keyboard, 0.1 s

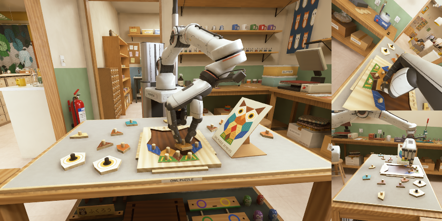R 52 226 464, -1 100 0, -100 -1 -3, 1, tips 21 48 177, 23 78 179, 9 64 91, -15 60 82, -31 58 74. Base. Camera 1119, 0 27 96, 100 1 0

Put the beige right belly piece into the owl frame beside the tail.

> x1
